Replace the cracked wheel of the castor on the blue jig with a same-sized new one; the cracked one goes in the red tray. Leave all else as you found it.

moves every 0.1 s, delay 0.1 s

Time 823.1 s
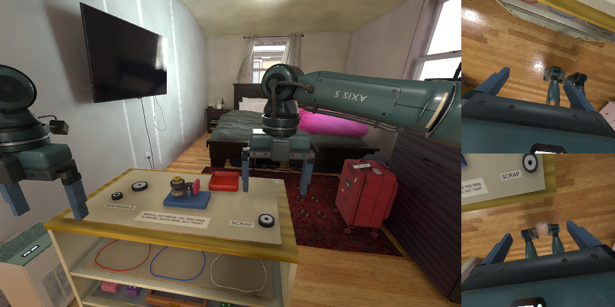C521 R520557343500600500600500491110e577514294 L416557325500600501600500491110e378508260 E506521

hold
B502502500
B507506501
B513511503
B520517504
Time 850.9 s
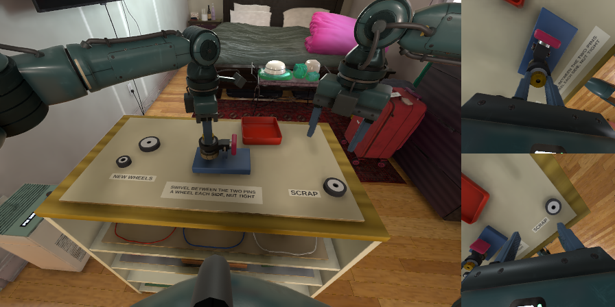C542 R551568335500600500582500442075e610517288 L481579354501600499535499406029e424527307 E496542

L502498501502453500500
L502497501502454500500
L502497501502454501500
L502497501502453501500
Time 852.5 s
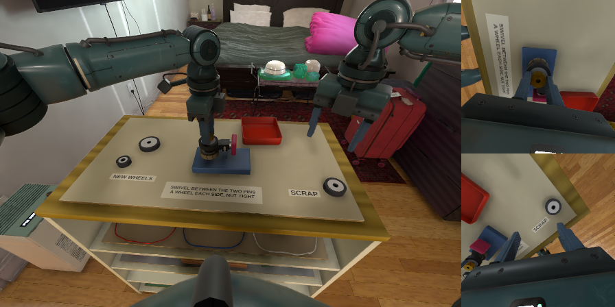C542 R551568335500600500582500442075e610517288 L482579354501600499500501600029e424527307 E496542

L501497501501478500500
hold
hold
L500500500500500500500
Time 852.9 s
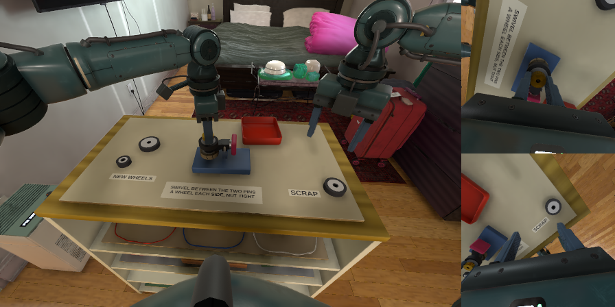C542 R551568335500600500582500442075e610517288 L481579354501600499480501598029e424527307 E496542

hold
hold
hold
L500500500500500500510
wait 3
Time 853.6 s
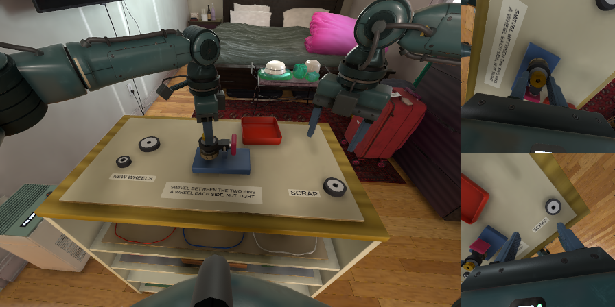C542 R551568335500600500582500442075e610517288 L482579354501600499480501598039e424527307 E496542

L500500500500501500500
L501499500501515500500
L501498500501537500500
L501498500500552500500
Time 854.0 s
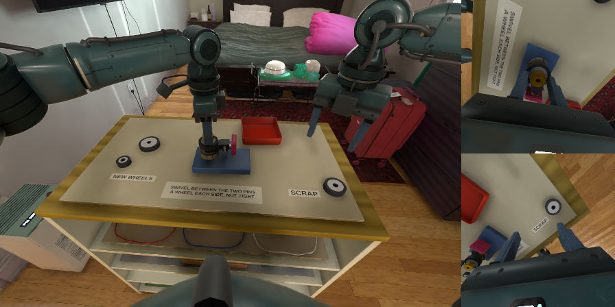C542 R551568335500600500582500442075e610517288 L482579354501600500506500600039e424527307 E496542

L500499501499556500500e502502501
L500500500499556501500
L500500500500557500500
L501501500500556500500
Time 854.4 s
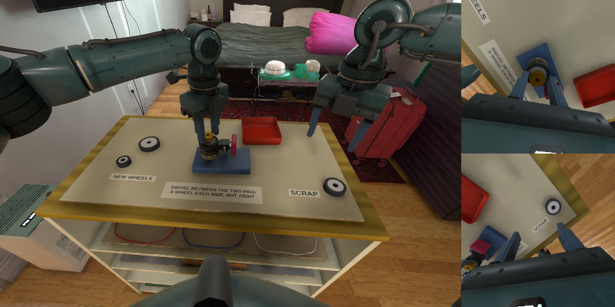C542 R551568335500600500582500442075e610517288 L482579354501600500578500563039e424529307 E496542

L500501500500556500500e499502500
L500500500500557500500
L499499500500556500500
L500500500499556501500e501501500
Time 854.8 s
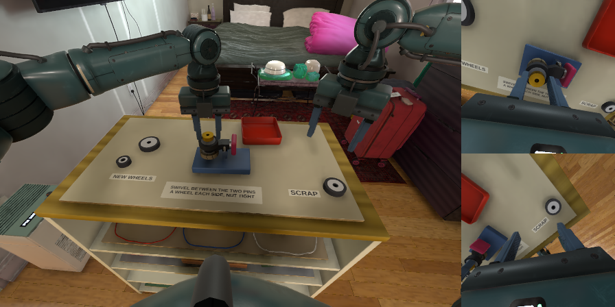C542 R551568335500600500582500442075e610517288 L482579354501600500599499485039e424530307 E496542

L500500500499556501500
L500500500500557500500
L500501500500557500500
L500500500499557500500e501499500
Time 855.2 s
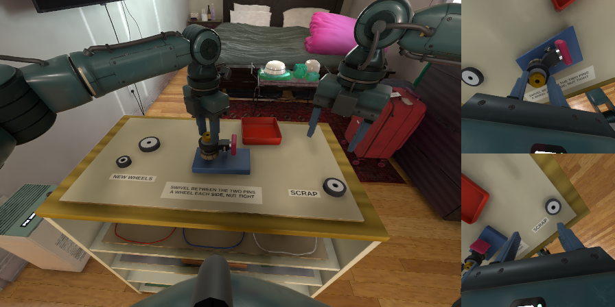C542 R551568335500600500582500442075e610517288 L482579354501600500555500417039e424532307 E496542

L500500500499556501500
L500500500500556500500
L500501500500557500500
L499500500500556500500
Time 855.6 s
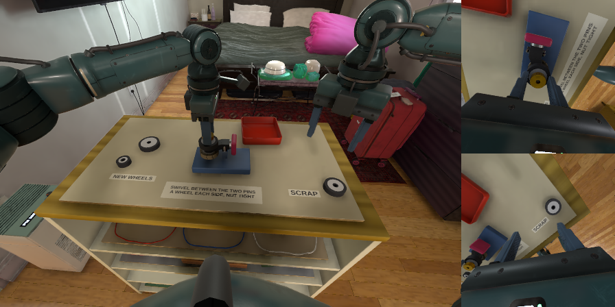C542 R551568335500600500582500442075e610517288 L482579354500600500475500403039e424532308 E496542

L500500500500556500500e501499501
L500500500500557500500
L500500500500556500500
L500500500499557501500
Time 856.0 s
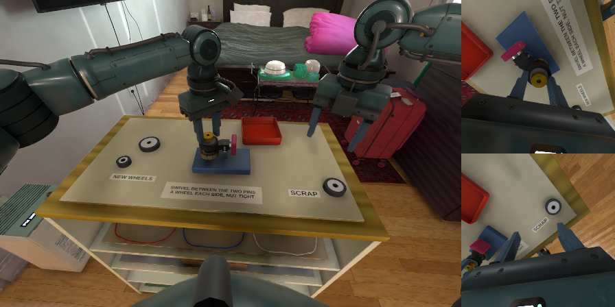C542 R551568335500600500582500442075e610517288 L482579354501600500412501453039e424533308 E496542

L500500500500556501500e502500501
L500500500500557500500
L500500500500556500500
L500501500499542500500
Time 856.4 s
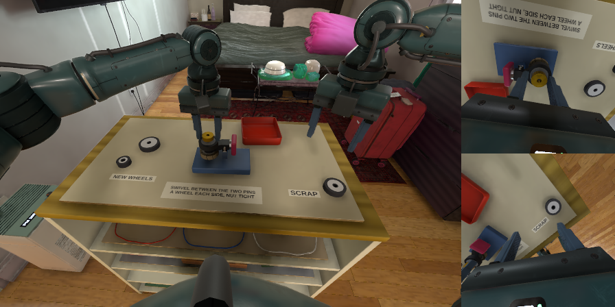C542 R551568335500600500582500442075e610517288 L482579354500600500406500534039e424534308 E496542

L500500500500519500500
L500500500500505500500
L500500500500500500486
L500500500
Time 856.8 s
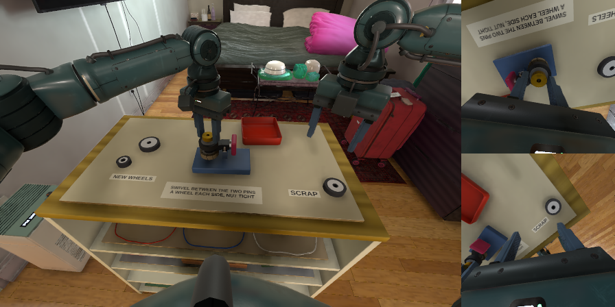C542 R551568335500600500582500442075e610517288 L482579354500600500413500550035e424535308 E496542

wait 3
L501500499500500500494
hold
hold
L501499499500496500500
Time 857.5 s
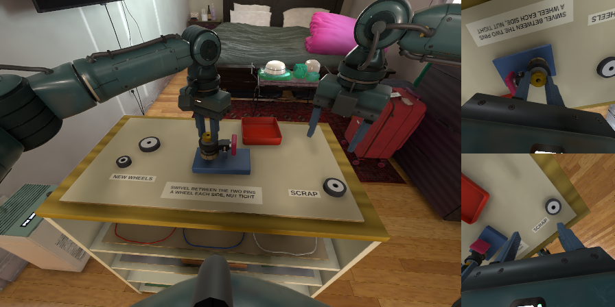C542 R551568335500600500582500442075e610517288 L481579354500600500413500549029e424534308 E496542

L501498499500479500500
L501497499500462499500
L501497499500454499500
L501496499500453500500
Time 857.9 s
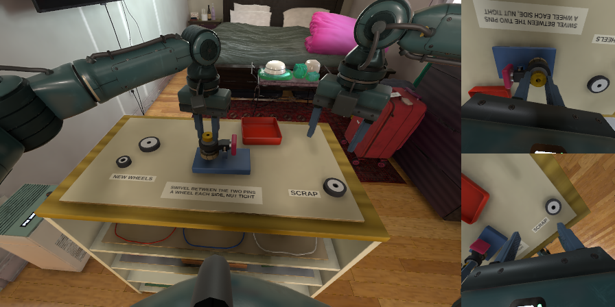C542 R551568335500600500582500442075e610517288 L481579354500600500400500505029e424535308 E496542

L502496499501453500500
L502497499501452499500
L502497499501453499500
L502497499501453499500
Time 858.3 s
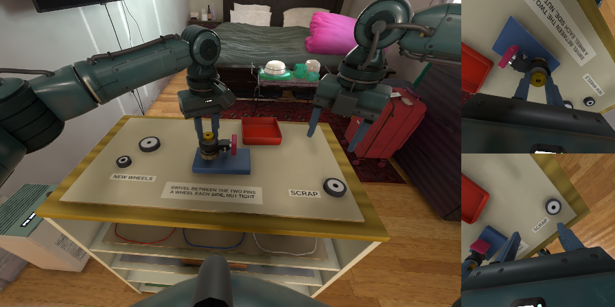C542 R551568335500600500582500442075e610517288 L481579354500600500420500440029e424536308 E496542

L503496500501453499500
L503497500501452499500
L503497500501452499500
L503496500501452499500
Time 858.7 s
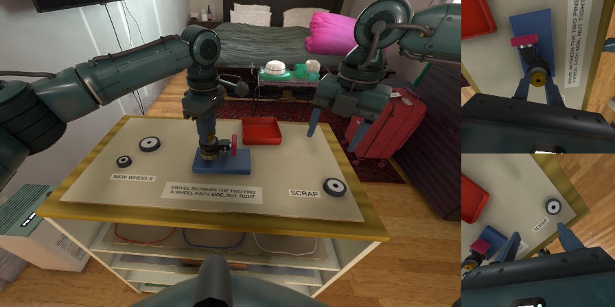C542 R551568335500600500582500442075e610517288 L481579354500600499476499403029e424537308 E496542

L503496500501452499500
L503497501502453499500
L503497501502453500500
L503497501502453500500
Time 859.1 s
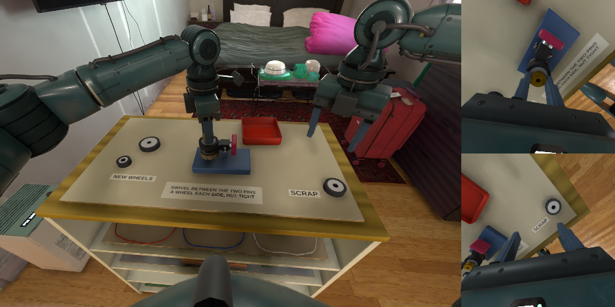C542 R551568335500600500582500442075e610517288 L481579354500600499544499410029e425538308 E496542

L504496501502452499500
L503497502502452499500
L503496502502452500500
L503496502502453500500
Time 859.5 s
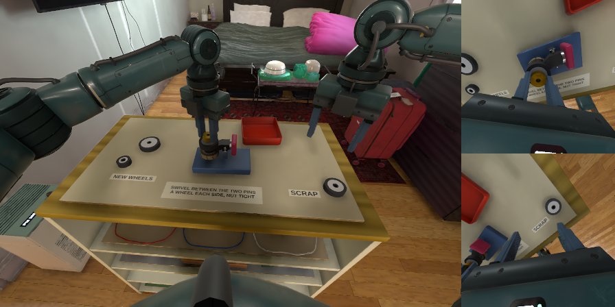C542 R551568335500600500582500442075e610517288 L481579354500600498591499460029e425539308 E496542

L503497502502453500500
L503497502502452500500
L503497502502452500500
L503497502502452500500
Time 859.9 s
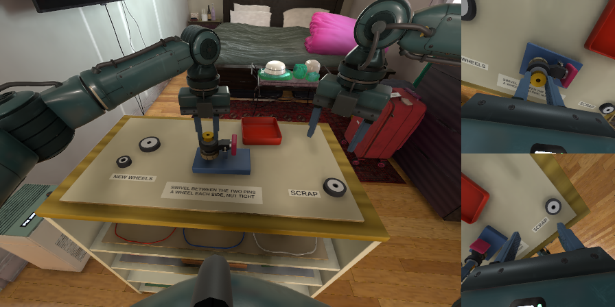C542 R551568335500600500582500442075e610517288 L481579354501600498596500528029e425541308 E496542

L502497502502453500500
L502496502502452500500
L502496502502452500500
L502497502502452500500
